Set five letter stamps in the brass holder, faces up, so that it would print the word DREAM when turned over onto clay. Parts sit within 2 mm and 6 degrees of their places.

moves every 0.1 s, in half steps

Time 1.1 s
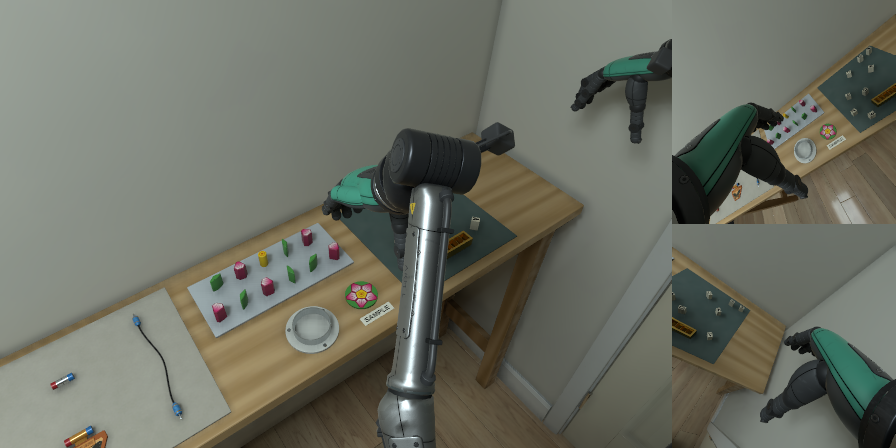C546 R613627431500600500450500587096t515488623i521606624m504606625r487607622l472604602e662645376 L510620361500600500551500414096t515512623i521394624m504394625r487393622l472396602e516622272

hold
B502503501
B506511502
B511522504
B517533506
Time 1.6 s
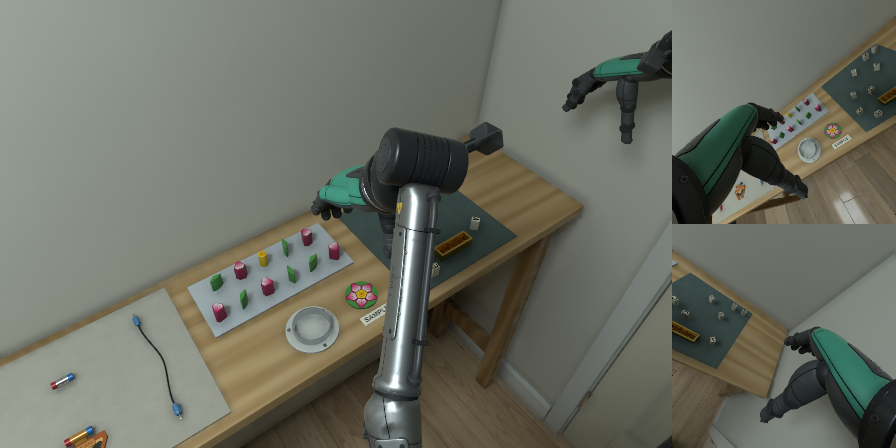C546 R609627431499600500449500586096t515488623i521606624m504606625r487607622l472604602e657645376 L507619361500600500551500414096t515512623i521394624m504394625r488393622l472396602e511622271

B522543508
B527551509
B529557511
L498500499 B531560511
B531561511
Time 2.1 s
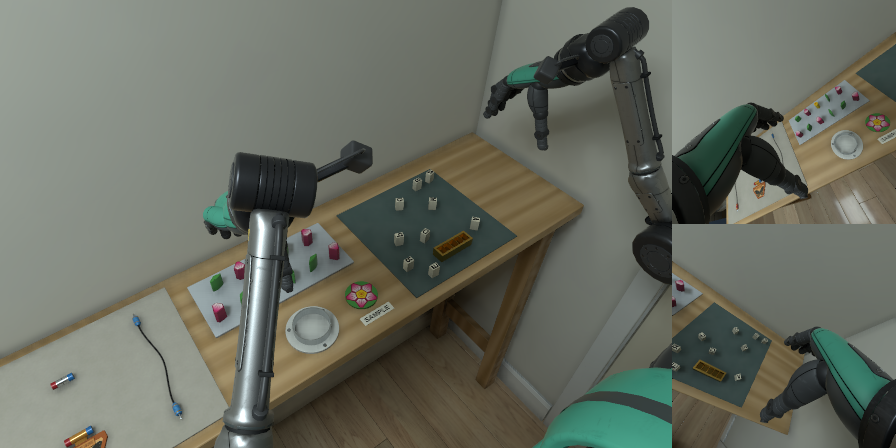C546 R570627428500600500446500584096t515488623i521606624m504606625r487607622l472604602e625645375 L470620354500600500554500416096t515512623i521394624m504394625r488393622l472396602e483622265

R501498498 B531560511
B529557511
B526550510
B521542508
B516532506
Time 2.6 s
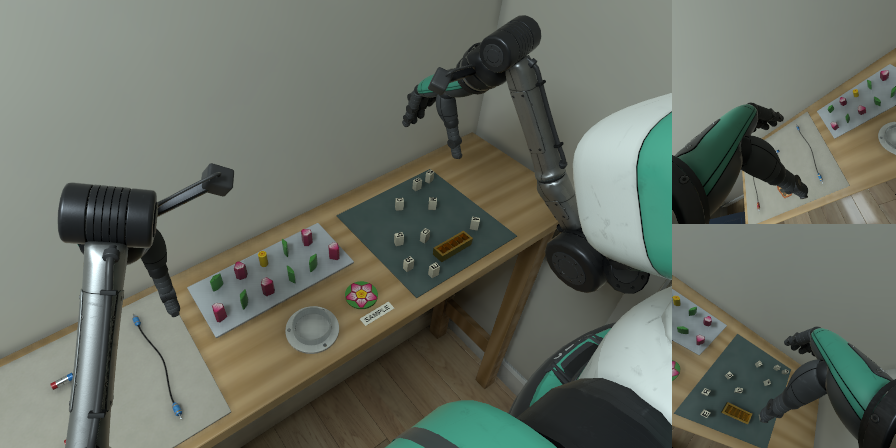C546 R537627424501600500443500583096t515488623i521606624m504606625r487607622l472604602e592645373 L441620346501600501557500418096t515512623i521394624m504394625r487393622l472396602e454622258

B511521504
hold
hold
hold
hold
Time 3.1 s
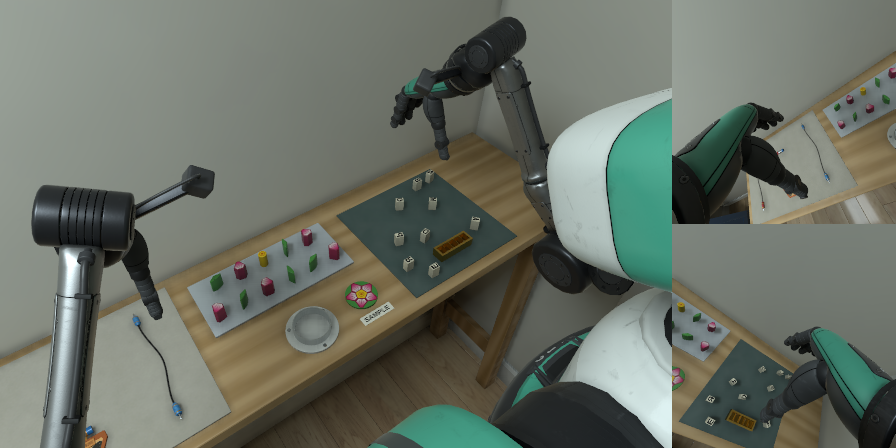C546 R533627423500600500443500582096t515488623i521606624m504606625r487607622l472604602e585645372 L436619345500600500557500418096t515512623i521394624m504394625r488393622l472396602e448622256

hold
hold
hold
hold
hold
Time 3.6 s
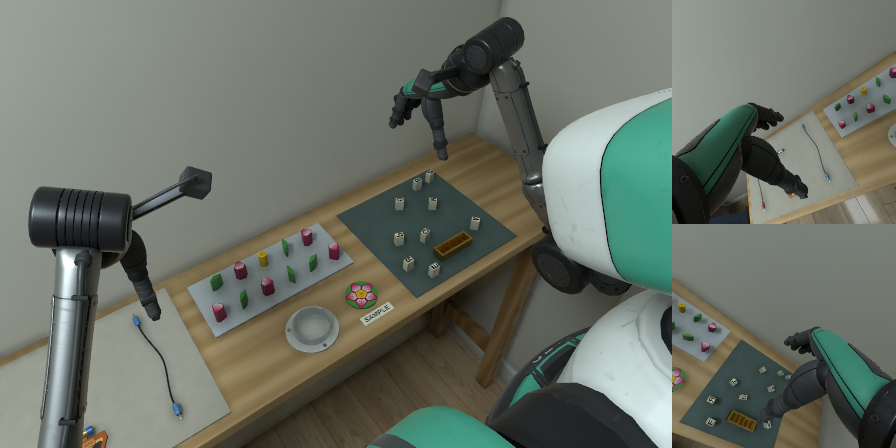C546 R532627423500600500443500582096t515488623i521606624m504606625r487607622l472604602e585645372 L436620345500600501557500418096t515512623i521394624m504394625r488393622l472396602e448622256

Rm500499500
Ri498500500m500485500r500492501l500499501
Ri496500500m500453485r500462496l502480507
Ri495500500m501446465r502438471l505448498
Rm502460454r502448450l507438471
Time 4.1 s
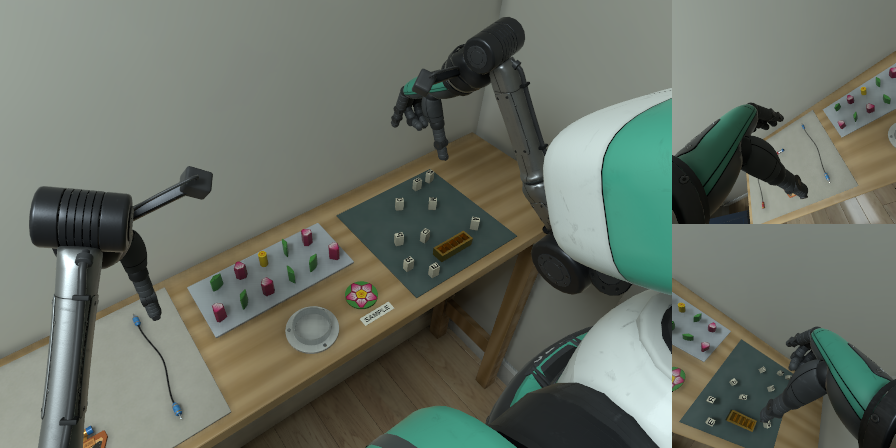C546 R532627423500600500443500582076t515488623i517605624m505553600r488551604l475563606e585645372 L435620345500600501557500418096t515512623i521394624m504394625r487393622l472396602e448622256

Ri498500500m502484466r503476452l505461452
Rl502488465
Rm501499495l500501484
Rr500500498
R500502500500502500500t500505501i500495501l500501497
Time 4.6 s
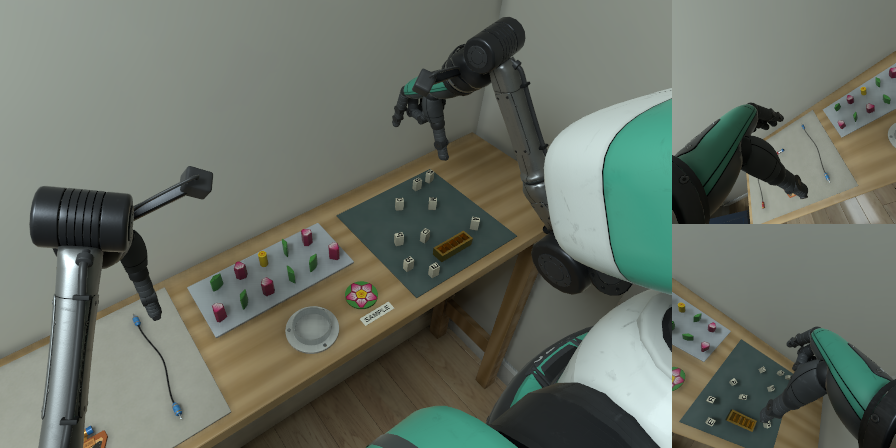C546 R532627423500600500443500582072t515488623i515605624m507544575r490540567l478539561e585645372 L436620345500600501557500418096t515512623i521394624m504394625r487393622l472396602e448622256

R503508499500508500500t500511502i500489502e511504499
R507526498500524500500t500512501i500488501e530510499
R511550497500548500500t500512500i500487500e549516498
R516574497500570500500t500510500i500489500e542526482
R518590496500584500500t500511500i500488500
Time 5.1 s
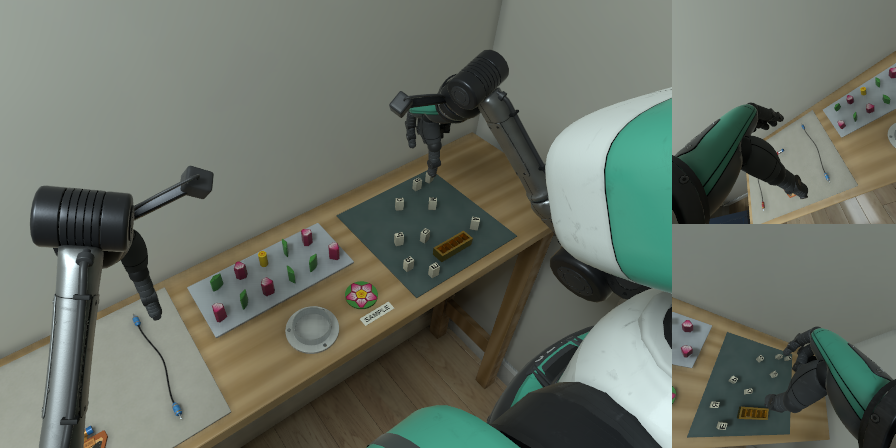C546 R534636423500600500470500596046t515505625i515587625m507544575r490540566l478539560e593648371 L436620345500600501557500418096t515512623i521394624m504394625r488393622l472396602e448621256

R521598494500592500500t500512500i500488500
R521600494500596500500t500510500i500488500e475534443
R518602496500594500500t500509500i500490500e457532433
R518602496500586500500t500509500i500495500e451524433
R515596494501568498500t500502499i500495499m500500499e463516447
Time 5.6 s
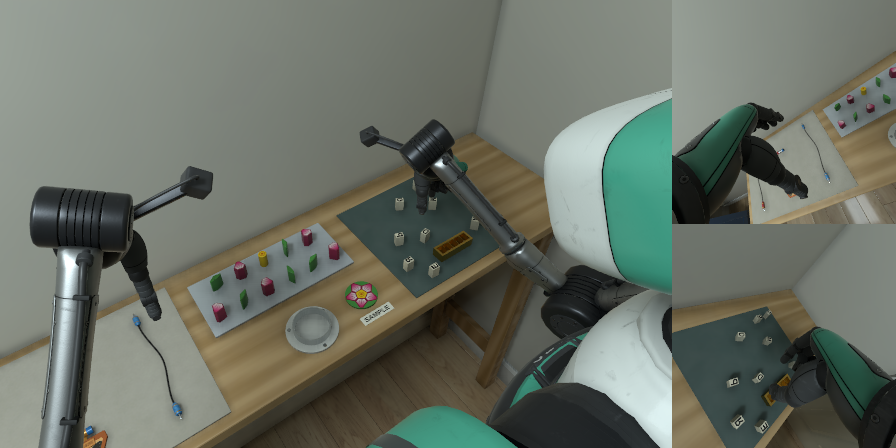C546 R539662422499600500548501588022t515520625i515570626m507544575r490540566l478539560e587656356 L436620345500600500558500418096t515512623i521394624m504394625r488393622l472396602e448622256

R509586497501544498500t501515496i502482495m500500497r500500498l501500498
R505566497499524497500t500503500i500499500m499500500r500500499l501500500
R503540499t500509499i500494499m500500499r500500499l500500499
R500516500500502500500t499496501i498509502m500500501r500500501l500500501
Rt500497501i499506501m500500501
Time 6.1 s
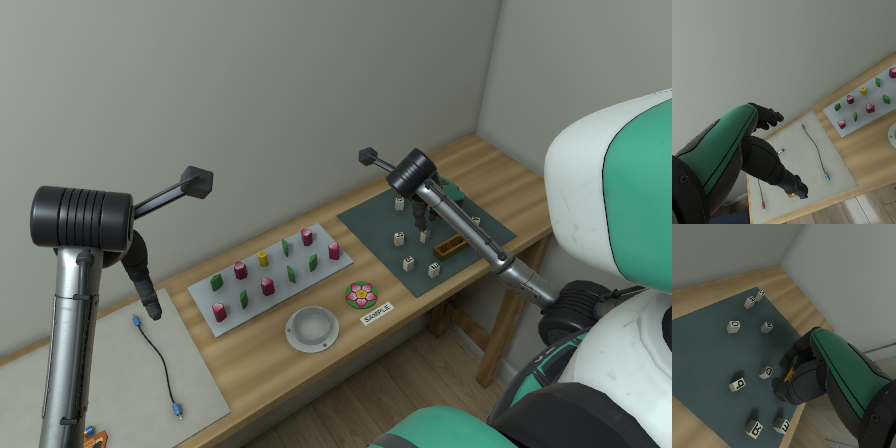C546 R540676421500600500566500576009t515529623i516562624m506544573r490540565l479539559e585658350 L436620345500600501557500418096t515512623i521394624m504394625r487393622l472396602e448622256

hold
hold
R500510506500502500500t500499500
R501522511
R500534513500502500500
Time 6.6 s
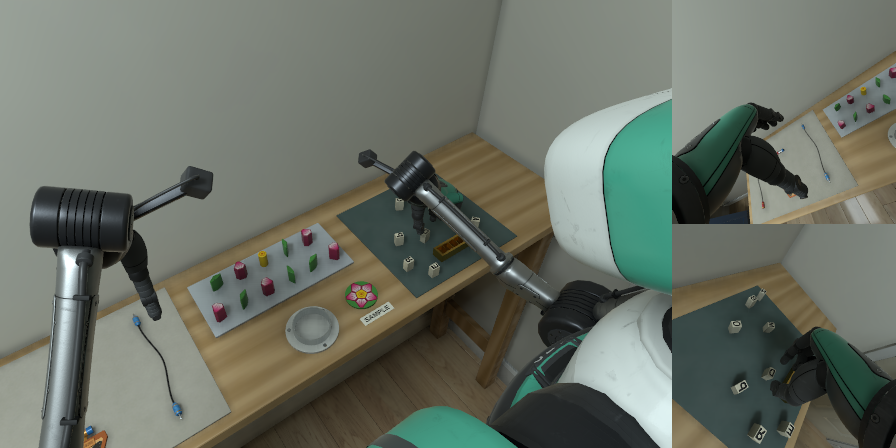C546 R540678422500600500566500575016t515525624i515569625m506544574r490540566l479539560e584658350 L436620345500600501557500418096t515512623i521394624m504394625r487393622l472396602e448622256

R501538509t500503500i500498500
R501534504t500505500i500496500
R500524500i500496500
R500512500t500504500i500496500
Rt500504500i500496500
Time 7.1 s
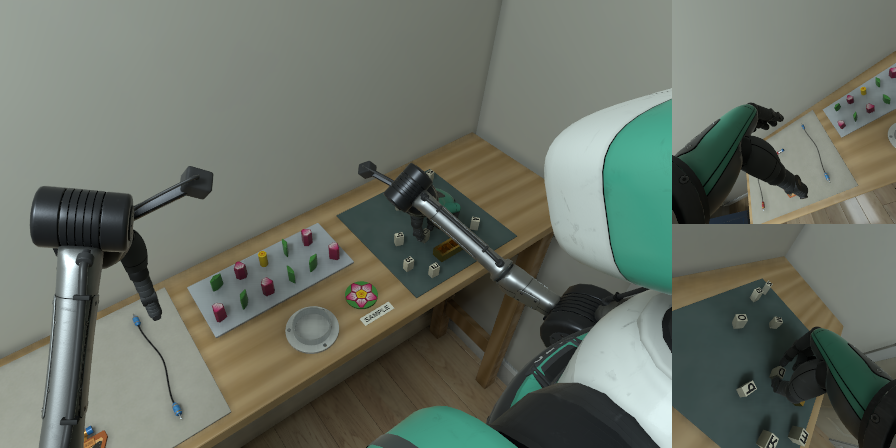C546 R540685424500600500566500575009t515530624i515564625m506544574r490540566l479539560e585659349 L436620345500600501557500418096t515512623i521394624m504394625r488393622l472396602e448622256

Ri500496500
Rt499504500i500495500
Rt500504500i501495500
Rt500502499i500498499
Rt501507498i501494498m500500498r500500498l500500498
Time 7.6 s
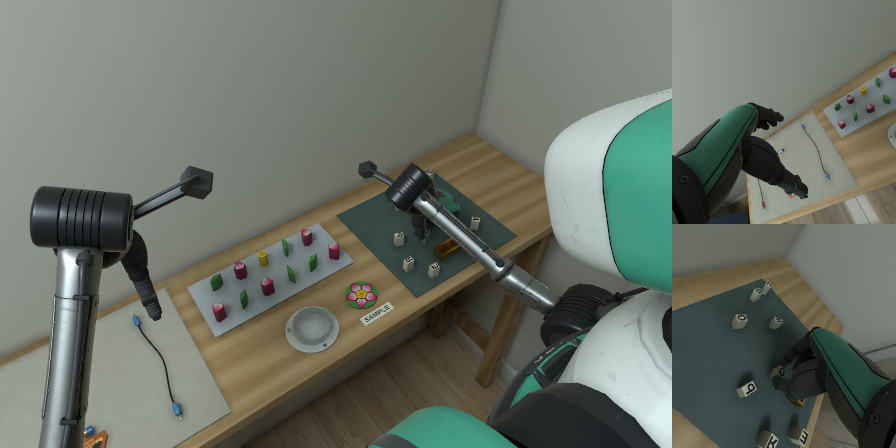C546 R540685424500600500566500575005t515532624i516561625m506544574r490540566l479539560e585659349 L436620345500600501557500418096t515512623i521394624m504394625r487393622l472396602e448622256

Rt502512496i502489496m500500497r500500497
R500498500t501512496i502488496m500500497r500500497l501500497
R500492500t501513496i502488496m500500497r500500497
R500482500m500500497r500500497l501501497
R501464498m500500497r500500497
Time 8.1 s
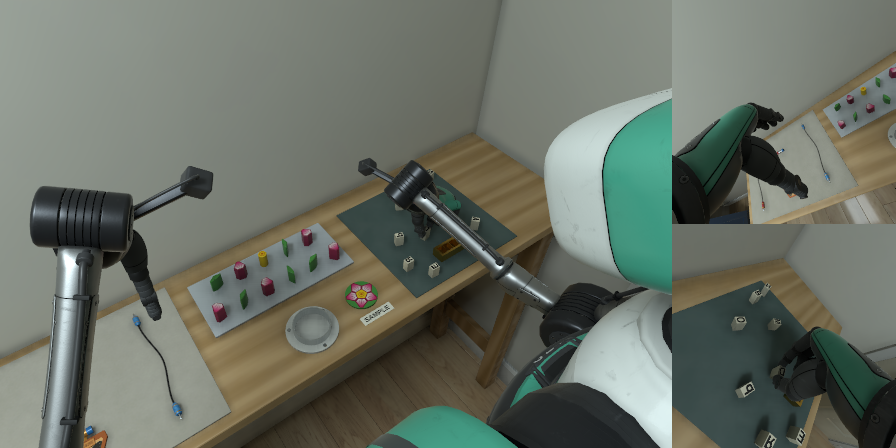C546 R540683424500600500566500575003t515534624i516560625m506544570r490540561l479540555e585658349 L436620345500600501557500418096t515512623i521394624m504394625r488393622l472396602e448622256

R503450499500496500500m500500497r500500497l500500498
R511454499500480500500m500500497r500500497l500500498
R522472497500460500500
R537488496503432499500m500500497r500501498l500501498e597522493
R551498494503408499500e637520493
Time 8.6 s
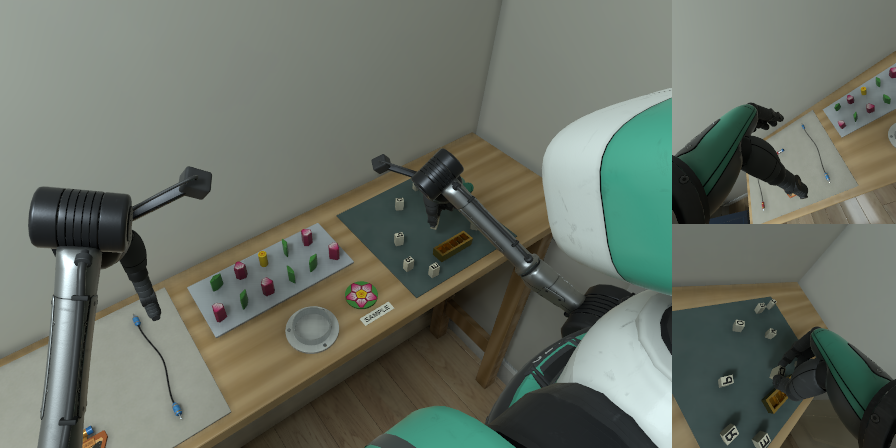C546 R546675423500600501537499593003t515534624i516560625m506544565r491540558l479541552e594660350 L435620345501600501557500418096t515512623i521394624m504394625r487393622l472396602e448622256

R558502492502392501500t502512496m500500497l500501498e658508488
R558504490502388501500m500501498r499501499e657494483
R552504490502398501500
R545508492501412503500
R531508496501440503500r500502499
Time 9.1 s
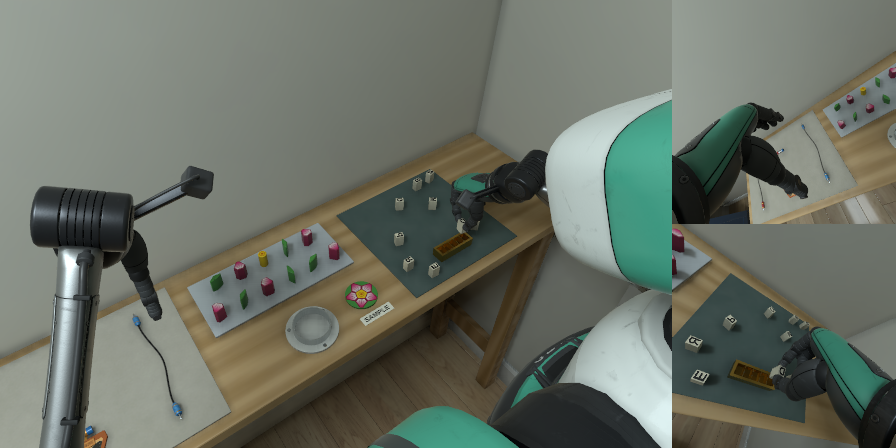C546 R558677421499600502453498588003t516534624i516560625m507545563r490541556l478541551e629658348 L436620345501600501557500418096t515512623i521394624m504394625r487393622l472396602e448622256

R517510499501468503500
R506508500499488502500
R502506501
hold
R500502500
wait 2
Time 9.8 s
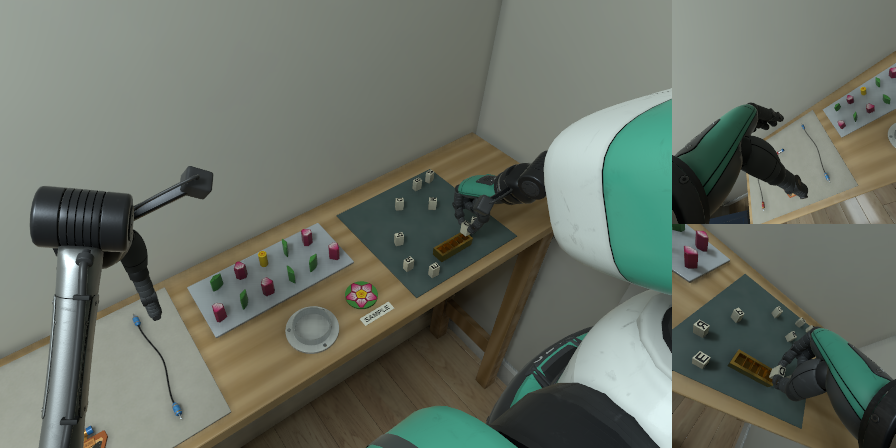C546 R560678421498600502446497584003t516534624i516560625m507545563r490543556l478541551e635656347 L436620345500600501557500418096t515512623i521394624m504394625r487393622l472396602e448622256

hold
R501502498504500501500
R499506496506502502500
R499510496
R501512498
R500512500
